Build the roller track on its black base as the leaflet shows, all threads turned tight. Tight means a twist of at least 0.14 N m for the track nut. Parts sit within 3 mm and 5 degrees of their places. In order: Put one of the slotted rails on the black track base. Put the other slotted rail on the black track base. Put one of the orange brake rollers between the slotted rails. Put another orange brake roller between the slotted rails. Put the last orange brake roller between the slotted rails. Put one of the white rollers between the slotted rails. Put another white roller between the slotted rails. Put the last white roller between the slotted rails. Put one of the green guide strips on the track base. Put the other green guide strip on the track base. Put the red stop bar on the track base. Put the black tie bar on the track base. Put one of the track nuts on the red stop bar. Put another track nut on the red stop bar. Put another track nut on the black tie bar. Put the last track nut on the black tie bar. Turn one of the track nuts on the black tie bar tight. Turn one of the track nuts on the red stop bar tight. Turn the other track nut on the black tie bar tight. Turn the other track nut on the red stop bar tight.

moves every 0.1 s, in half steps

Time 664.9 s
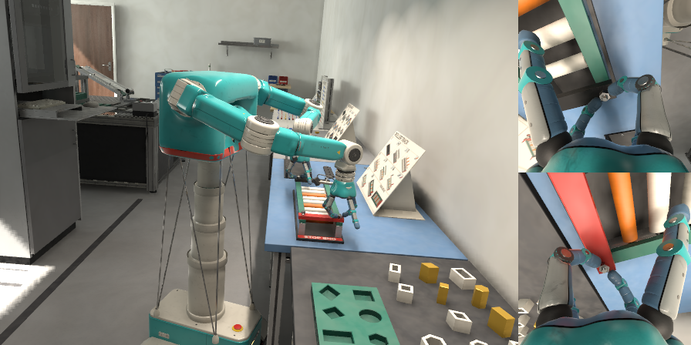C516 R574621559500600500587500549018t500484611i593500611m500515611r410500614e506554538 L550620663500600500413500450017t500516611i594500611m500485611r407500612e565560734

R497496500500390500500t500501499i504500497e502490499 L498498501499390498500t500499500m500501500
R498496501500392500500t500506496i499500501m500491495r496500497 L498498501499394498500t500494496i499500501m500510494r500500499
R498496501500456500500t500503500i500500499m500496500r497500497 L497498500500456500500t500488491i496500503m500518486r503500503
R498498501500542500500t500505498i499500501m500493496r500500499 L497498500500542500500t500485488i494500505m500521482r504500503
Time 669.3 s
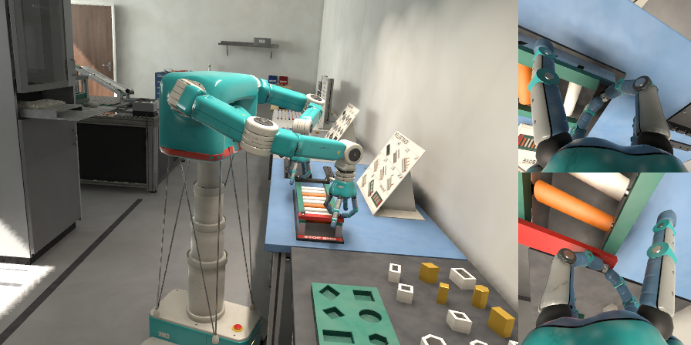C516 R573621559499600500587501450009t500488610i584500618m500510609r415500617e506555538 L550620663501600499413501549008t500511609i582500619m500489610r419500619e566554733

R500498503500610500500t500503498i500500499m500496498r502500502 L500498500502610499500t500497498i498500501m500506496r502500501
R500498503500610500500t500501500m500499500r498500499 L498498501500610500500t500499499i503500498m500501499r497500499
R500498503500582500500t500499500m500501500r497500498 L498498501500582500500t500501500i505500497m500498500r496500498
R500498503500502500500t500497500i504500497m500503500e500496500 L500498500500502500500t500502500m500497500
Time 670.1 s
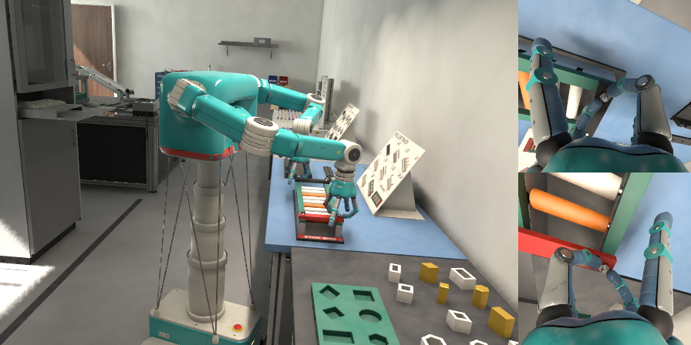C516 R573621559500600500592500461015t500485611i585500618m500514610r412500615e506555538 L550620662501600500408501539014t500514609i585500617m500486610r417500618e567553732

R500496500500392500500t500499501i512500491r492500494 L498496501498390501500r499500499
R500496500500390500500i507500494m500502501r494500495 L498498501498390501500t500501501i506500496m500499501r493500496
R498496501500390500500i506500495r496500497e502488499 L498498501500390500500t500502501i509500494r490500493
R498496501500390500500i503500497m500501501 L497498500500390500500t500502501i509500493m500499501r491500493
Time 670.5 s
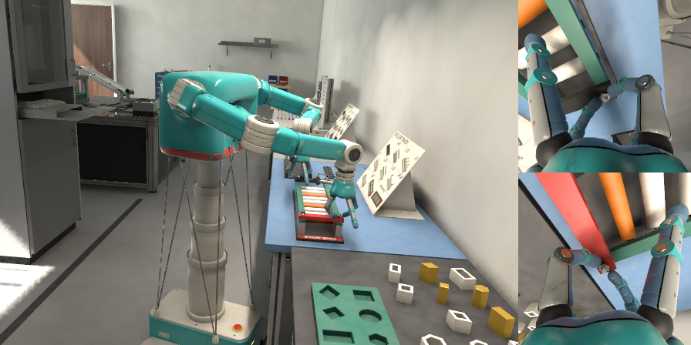C516 R574621559500600500592500540018t500484611i593500612m500516610r404500609e506554538 L550620663500600500409500459016t500515610i591500613m500485610r409500613e565559734

R497496500500390500500t500504500i504500496m500496501 L498498501500390500500t500497501i507500494m500504501r493500494
R497498500500390500500t500504498i502500498m500495498 L498498501500390500500t500497499i503500497m500505498r496500497
R498498501500418500500t500501500i502500498m500499500 L497498500500416500500t500500501i503500497m500501500r497500498
R498498501500500500500t500503498m500495497 L497498500500494500500t500498499m500505497
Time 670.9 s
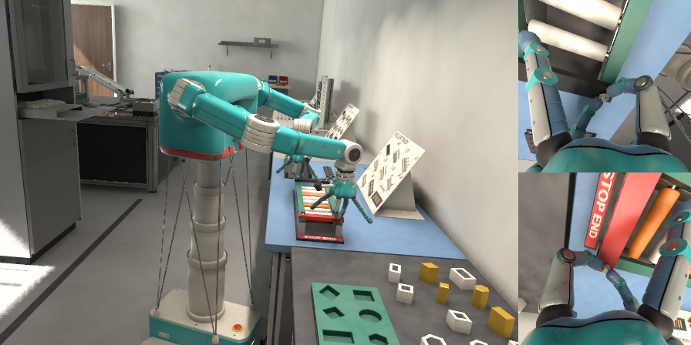C516 R574621559500600500550500587012t500487611i595500609m500513610r404500609e506553538 L550621663500600500452500412013t500513611i593500612m500487611r404500608e563564734

R498498501500574500500t500507495i496500503m500490493r503500502e500500500 L497498500500564500500t500492495i501500499m500513491r502500502
R497498500500604500500t500510493i495500504m500486490r506500505 L498496501499594498500t500487490i498500501m500520484r506500505
R498496501500610500500t500509494i495500504m500488492 L499496498499600498500t500492494i495500504m500515488r507500506
R498496501500610500500i495500504r505500504 L499496498502598499500t500495496i495500504m500511492r506500505
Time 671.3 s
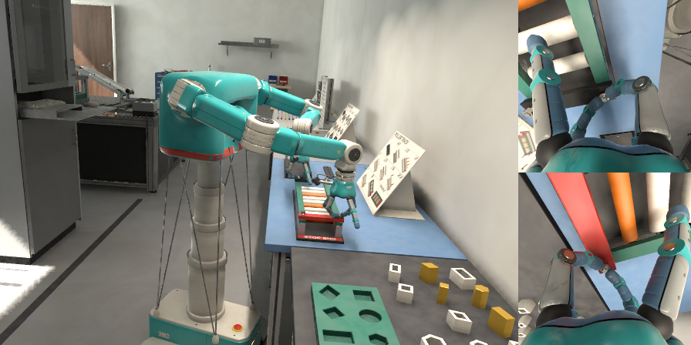C516 R573621559500600500596500529009t500488610i591500613m500511610r409500613e506554538 L550621663501600500408500462009t500511609i588500616m500488610r409500613e564560734

R498498501500610500500t500507495i495500504m500489493r505500504 L499496498500598500500i497500502m500511493r505500504
R498498501500610500500i494500504m500491494r506500504e501502502 L499496498500598500500t500496497m500510493r505500503
R498498501500610500500t500506496i494500504m500492495r506500504 L499496498500598500500i499500501
R498498501500610500500t500505496i494500503r504500502 L499496498500600500500i498500501m500509494r502500502
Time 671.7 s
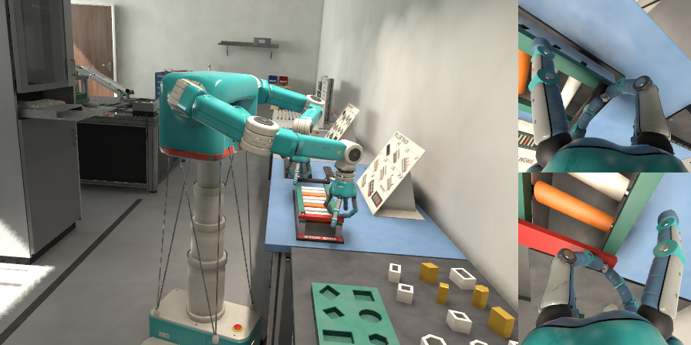C516 R573621559499600500587501450009t500488611i584500617m500511610r416500618e506555538 L550620663500600499406500533010t500512610i586500617m500488610r415500617e566555733

R498498501500610500500t500504498i497500502m500495497r501500501 L498498501500598500500t500497498m500506496r501500501
R500498503500610500500t500501499i502500499m500499499r498500499e498504501 L500498503502598499500t500499499i499500500m500501499r499500500
R498498501500596500500t500499500i504500498m500501500 L500498503502586499500t500501500i502500499m500499501
R499500498500556500500t500497500m500502499r499500499 L498498501500550500500t500502500m500497500
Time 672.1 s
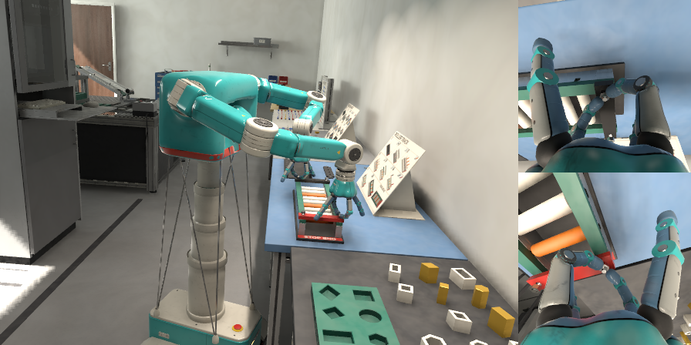C516 R574621559500600501532501405011t500488610i585500617m500512610r415500617e506556539 L550620663500600500445500583011t500513610i585500617m500488610r414500617e567550731

Rr499500499 Lt500503500m500497500
Rt500498500m500502500 Lm500497500
R498496501t500499500i502500499r496500497 Li504500497m500498501r497500497
Rt500499500i506500496m500502501r494500496 Lt500501501m500498501
Ri507500494r488500491 Lt500501501r491500493
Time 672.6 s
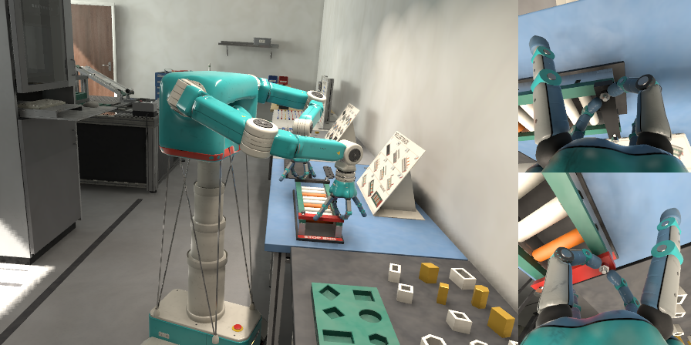C516 R574621559500600501529501404016t500485610i589500615m500514610r416500618e505557539 L549620663500600500447500585016t500515610i588500616m500485611r415500617e567550731

Rm500502501r490500492 Li503500497r490500492
R497496500t500499501i503500497m500501501r494500495 Li503500497
Ri506500494r496500496 Li504500497r494500495
Li510500492r497500497
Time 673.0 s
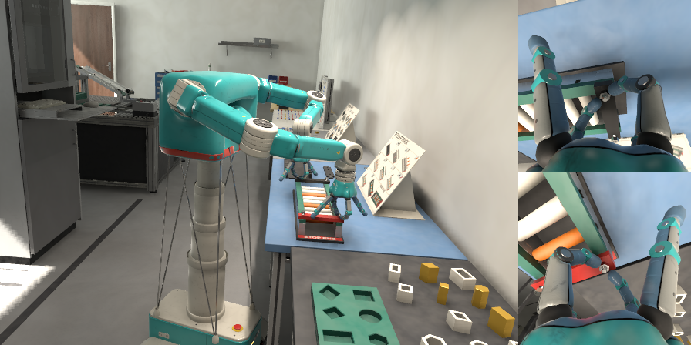C516 R573621559500600501529501404018t500484611i591500613m500516611r406500611e505556538 L549620663500600500447500585018t500516611i588500615m500484611r407500611e567550731

R498496501 Li509500493r497500497
hold
R500496500500476500500i503500497r499500499 L500498500500472500500i502500498
R500496500500444500500i503500497 L499498498500434500500
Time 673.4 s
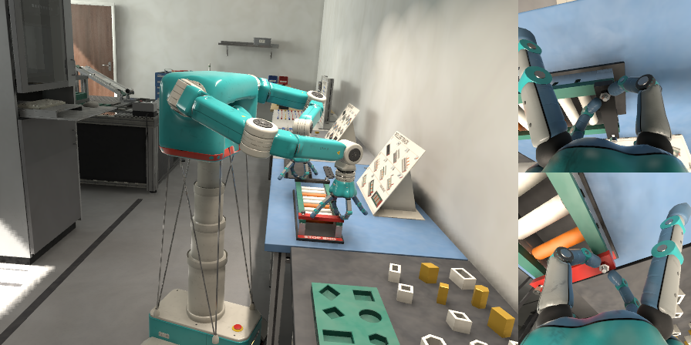C516 R573621559499600501536501407019t500484611i593500611m500516611r404500609e505556539 L550620663500600500440500580018t500516611i596500609m500484611r404500609e567550732

R498498501500424500500 L497498500500410500500
R498498501499420498500 L498498501500404500500
R498496501499420498500 L498498501500404500500
R498496501500418500500 L498496501500402500500
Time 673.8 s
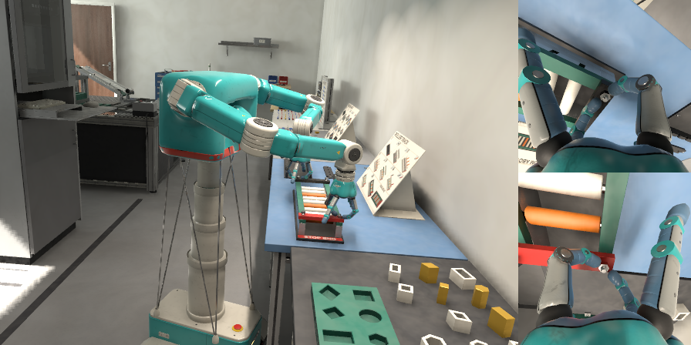C516 R574621559500600500581500441019t500484611i592500612m500516611r404500608e506556538 L550621663500600500403500524018t500516611i596500608m500484611r404500608e566555733

R498496501500418500500e504488499 L497496500499402498500
R498498501500420500500 L498498501499404498500
R499496498500420500500 L498498501500404500500
R497498500500420500500 L498498501498404501500
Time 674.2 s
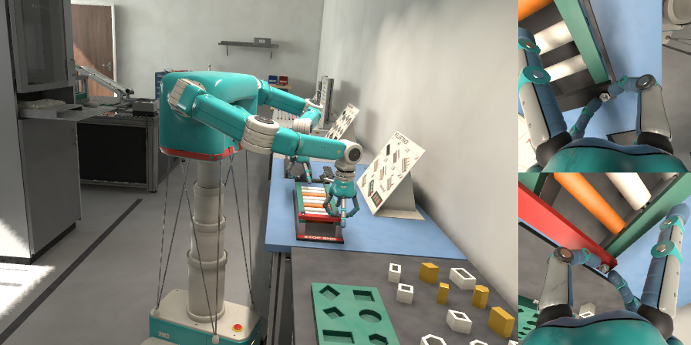C516 R574621559500600500600500497019t500484611i592500612m500516611r404500608e506554538 L550620663501600500411500454018t500516611i596500608m500484611r404500608e565560734

R498496501500420500500 L497498500500404500500
R498496501500420500500 L497498500500404500500
R500496500500442500500 L497502500500432500500
R499498498500474500500 L498506501500470500500
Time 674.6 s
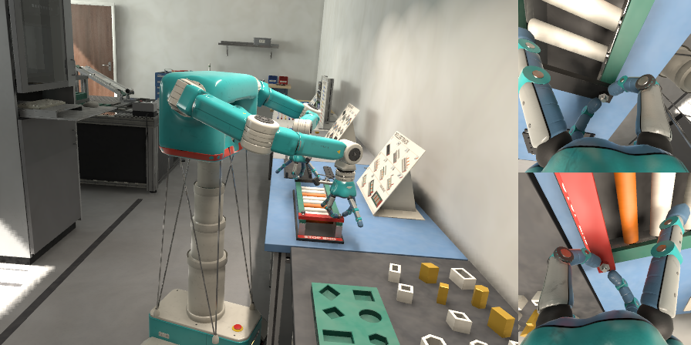C516 R574621559500600500587500549019t500484611i592500612m500516611r404500608e506554538 L549621663500600500456500410018t500516611i596500608m500484610r404500608e563565734

L498506501
Lt500501501
Lt500501502m500499502
Lt500497502m500503502
hold
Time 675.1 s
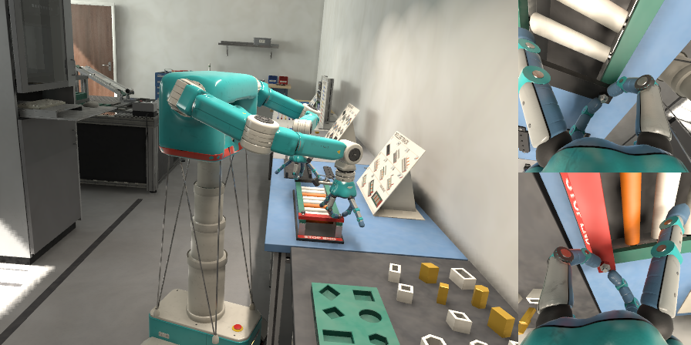C516 R573621559500600500586500551019t500484611i592500612m500516611r404500608e506554538 L549621662500600500459500409014t500513610i596500608m500486610r404500608e563565734

Lt500497501m500503501
Lt500496501m500498501
L498506501
R498496501 Lt500500501m500501500
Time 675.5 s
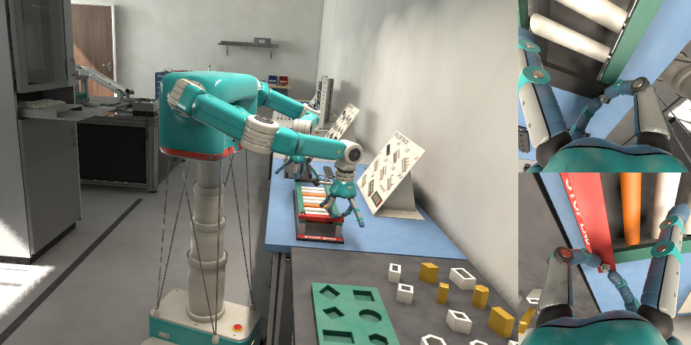C516 R573621559500600500586500551019t500484611i592500612m500516611r404500608e506554538 L549621662500600499459500409010t500509610i596500608m500485610r404500608e563565734

Lt500495495i497500502m500514492r503500503
Lt500488489i495500504m500523482r505500504
L498504501500512500500t500484486i495500504m500526476r505500504
L498504501500544500500t500484486i495500504r505500504
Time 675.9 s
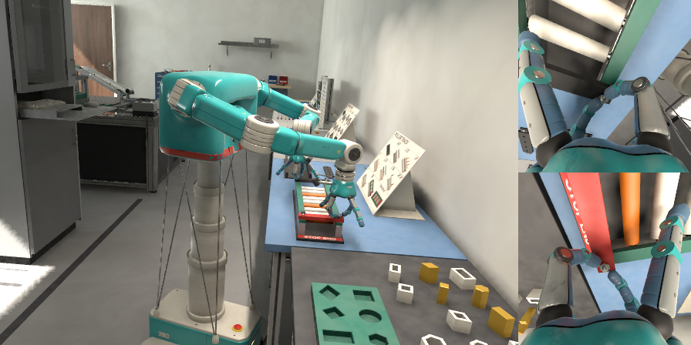C516 R573621559500600500586500551019t500484611i592500612m500516611r404500608e506554538 L549621663501600500453500412008t500509609i592500612m500487609r408500612e563565734

L498504501500574500500i495500504r505500504
L498504501500586500500i494500504r505500504
L500504500500584500500i494500504r506500504
L500504500500570500500i494500504r506500504
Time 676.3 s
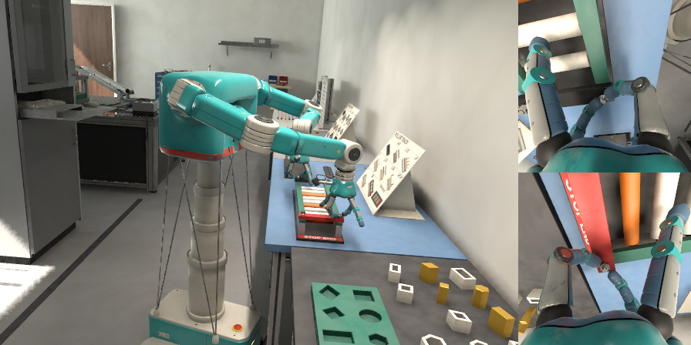C516 R573621559500600500586500551019t500484611i592500612m500516611r404500608e506554538 L549621663501600500412500452008t500509609i585500617m500487609r414500617e564561734

L500504500500556500500i494500503r506500504
L500504500500548500500i494500503r505500503
L500504500500538500500i494500503
L500504500500522500500
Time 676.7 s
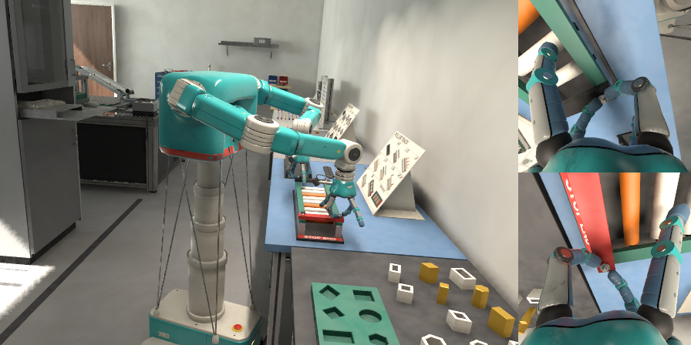C516 R573621559500600500586500551019t500484611i592500612m500516611r404500608e506554538 L549621663501600499402501478009t500509609i578500620m500487609r420500620e565558733

Li496500502
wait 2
Lr501500500
hold
R500500500 Lr502500501
Lr503500501
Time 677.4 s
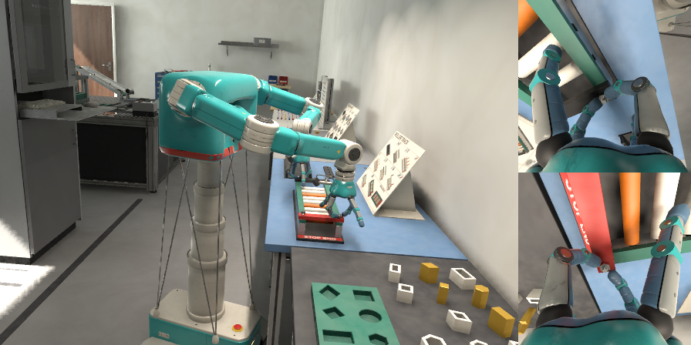C516 R573621559500600500586500551019t500484611i592500612m500516611r404500608e506554538 L549621663501600499402500479009t500509609i575500622m500487609r422500621e565558733

hold
R500498500
hold
Lt500485487m500524479
Lt500493495m500513492
R500500500 L500502500t500501500m500501500
L500500500t500502500m500499500
R498502501 L500500500t500503500m500497500
